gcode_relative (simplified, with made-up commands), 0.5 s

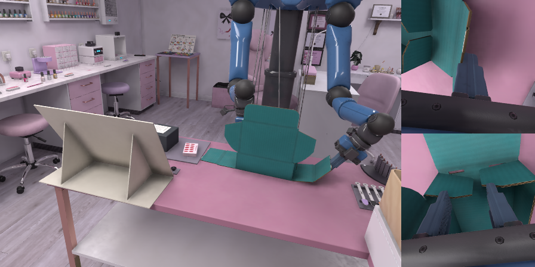R 516 -97 79, 9 10 -99, -99 9 -8, 51. L 533 223 53, -4 -53 -85, 7 85 -53, 0. Base. Camera 1532 2 546, -89 -24 -39, -28 96 4

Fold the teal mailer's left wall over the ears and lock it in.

T1 G91 G1 X0.0 Y0.0 Z0.0 A0.0 B0.0 C0.0 S52.7
T2 G91 G1 X5.0 Y-14.9 Z-1.2 A-2.4 B-5.3 C3.4 S39.0
